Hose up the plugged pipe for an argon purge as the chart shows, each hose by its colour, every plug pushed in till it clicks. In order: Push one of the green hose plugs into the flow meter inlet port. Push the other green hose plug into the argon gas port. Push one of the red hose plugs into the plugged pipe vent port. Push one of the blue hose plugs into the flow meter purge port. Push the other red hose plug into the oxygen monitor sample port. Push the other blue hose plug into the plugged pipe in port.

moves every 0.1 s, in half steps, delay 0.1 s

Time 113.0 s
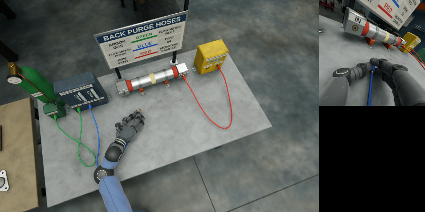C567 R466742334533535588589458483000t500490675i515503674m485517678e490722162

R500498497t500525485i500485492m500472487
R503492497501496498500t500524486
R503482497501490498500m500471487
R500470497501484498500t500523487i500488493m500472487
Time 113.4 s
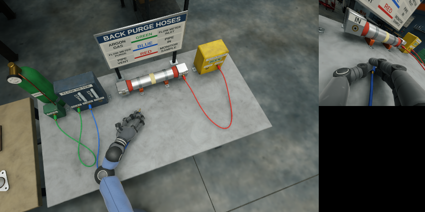C567 R467742334531534589589458485000t500491674i515500673m485517678e491722162

R497462497500480500500t500518491i500492496m500476490e569494497
R490456500500476500500t500513494i500495498m500479492
R480456502500470500500t500517492i500492496m500477490
R468460508502466501500t500520490i500490495m500474489
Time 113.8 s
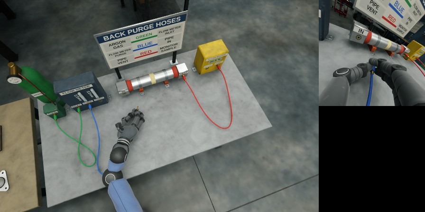C567 R465734334517535592590457500000t500491674i515501674m485517679e504721161

R465468515502464501500t500523487i500487493m500472487
R467480525500464500500t500524486m500471486
R472490531500466500500i500486493m500470486
R481498533502470501500e583472550
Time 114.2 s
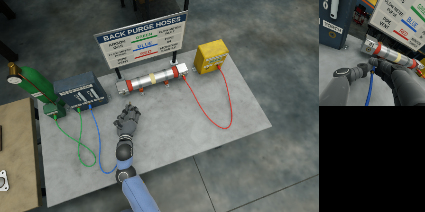C567 R457728339493534594588457522000t500491674i515500674m485517679e523717165

R486502530502476501500e569474548
R490504525500482500500
R493502518500488500500
hold
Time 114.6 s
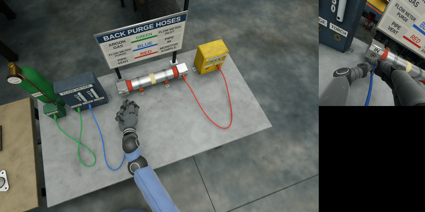C567 R454730346480534592583457535000t500491674i515500674m485517679e535713175

Rt500521489i500490494m500473487
R500496497500498500500t500516493i500494497m500477490
Rt500510496i500498499m500481492
Rt500508496i500499499m500483493
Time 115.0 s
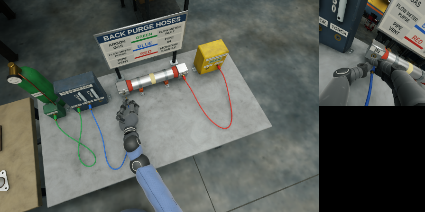C567 R454730346478534591583457536000t500491675i515500674m485517679e537712176

R498496499t500509496
R497494503497500500500
R494494508
R494494511498498499500
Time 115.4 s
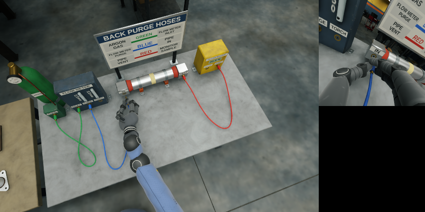C567 R453729347478535591583458537000t500490675i515501674m485517679e537712177

R494494511498498499500
R495492509497500500500
R495494506497500500500
R495496506
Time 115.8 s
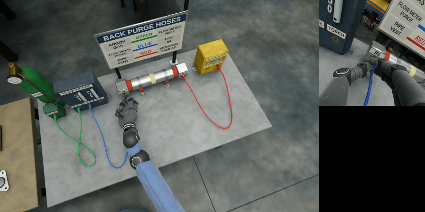C567 R452729350477537590582458538000t500490675i515501674m485517679e536712180

R495496506
R496496505
R496496505
R496496505
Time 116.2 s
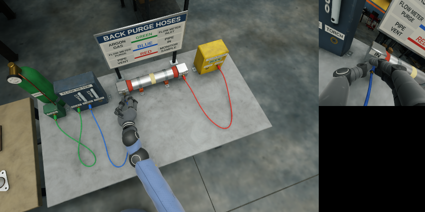C567 R452729352477537590582458538000t500490675i515501674m485517679e535712182

R496496505
hold
Rt500510496i500497499m500482493
Rt500511495m500481492
Rt500509496i500498499m500483493
hold
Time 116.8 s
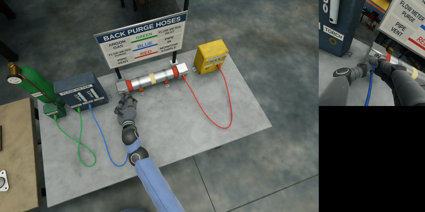C567 R451729353477537590582458538000t500490675i515501674m485516679e534713183

R499498502
R497498503
R498498506t500512495i500496498m500481492
R495498509t500515493i500493497m500478490
R496496512t500518491i500491495m500475488
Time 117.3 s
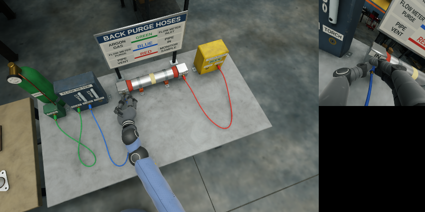C567 R451729353477537590582458538000t500490675i515501674m485516679e534713183

R494496513t500521489i500489494m500473487
R496498512t500523487i500487493m500471486
R494498513t500524487i500487493m500470485
R495496516
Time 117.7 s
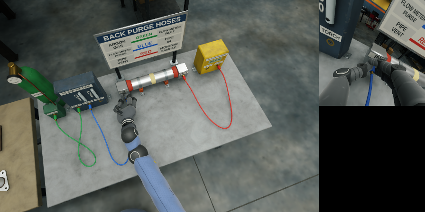C567 R450729355477537590582458538000t500491674i515500673m485516678e533713185

R493496518
R492498519t500526485m500473488
R493498518
R495496516
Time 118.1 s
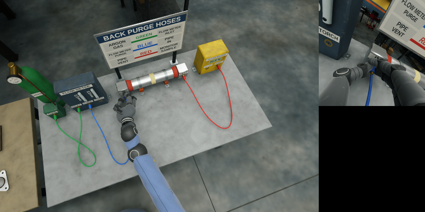C567 R450729356477538590582458538000t500491674i515499673m485516678e532713186

R493496518
hold
hold
hold
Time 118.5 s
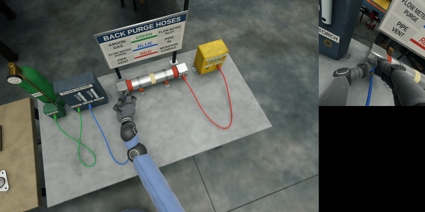C567 R450729357478538590582458538000t500492674i515499673m485516678e531713187

R496498512t500516492i500492496m500483494
R498498506t500503499i500499499m500497499
R499498502t500499500i500501500m500501500e511496506
R500498497t500498500i500502500m500502500
R503498490t500497500i500503500m500502500
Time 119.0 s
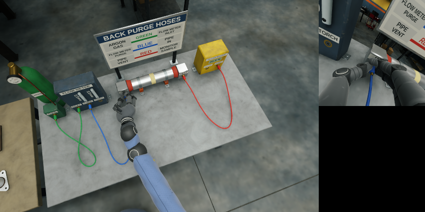C567 R450729357477537590582458538000t500490674i515501674m485518678e532713187

R505494481t500493500i500510501m500505499
R506490477t500483501i500520503m500514499
R509486474t500481502i500524504m500513500
R509480466t500486502i500519503m500507500
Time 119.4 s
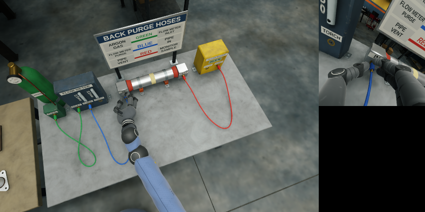C567 R451728353477537590582458538020t500478675i515514675m485527678e534713184

R513472459t500494501i500512502
R515460453m500499500
R516450449e535488469
R515440450e537486473
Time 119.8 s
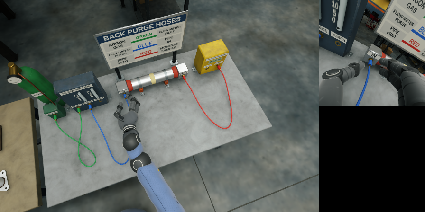C567 R454721344477537590582458538039t500469676i515529678m485531678e539712177

R515432453i500501500e533486475
R515434456e529488480
R512440460e527488483
R509450466
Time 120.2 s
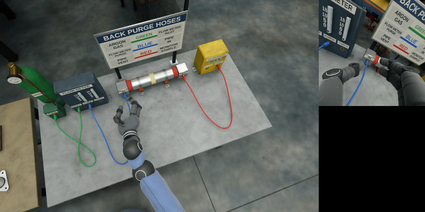C567 R458708334477537590582458539039t500469676i515530678m485530678e546709171

R507456472
R505468478
R504478485
R501488493
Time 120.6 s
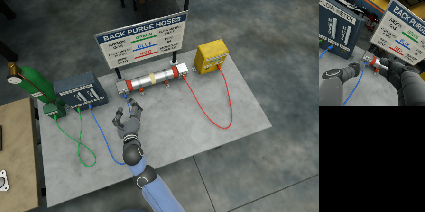C567 R460700329477537590582458538039t500469676i515530678m485530678e549707168

hold
hold
hold
hold
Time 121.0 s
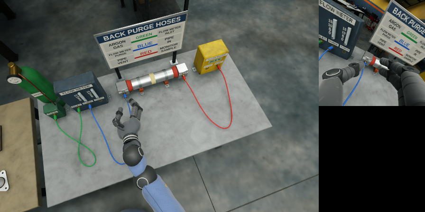C567 R460699329477537590582458538039t500469676i515530678m485530678e549707168

hold
hold
hold
hold
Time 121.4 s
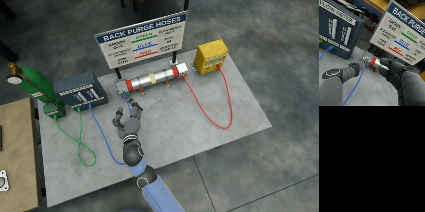C567 R460699329477537590582458538039t500469676i515530678m485530678e549707168

done
